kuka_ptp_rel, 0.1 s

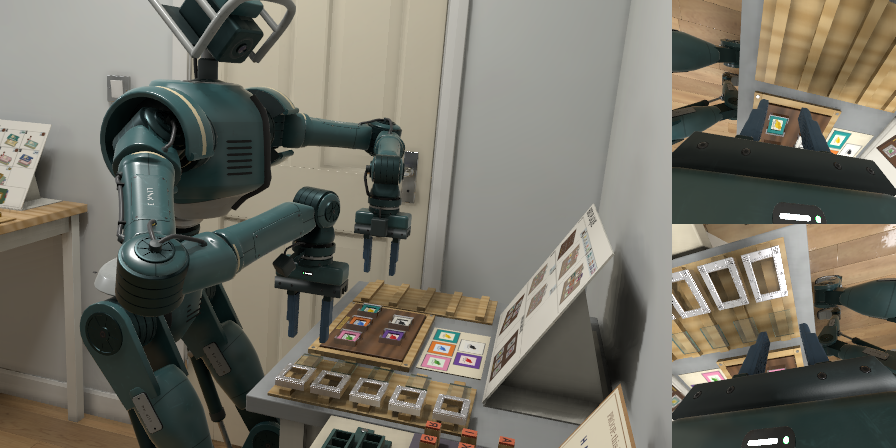R joints 46 52 -58 131 -113 103 -22, 327 -197 868, 0 -1 -100, -100 -1 0, 43. L joints 85 46 -96 123 -98 83 -12, 363 149 890, 1 0 -100, 100 1 1, 43. Torso joints 381. Base. Camera 648 -1158 1282, -28 93 -22, 95 30 6

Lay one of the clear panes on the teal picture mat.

L: PTP_REL {A1 0.27, A2 4.20, A3 0.29, A4 0.73, A5 0.44, A6 0.14, A7 -3.53}
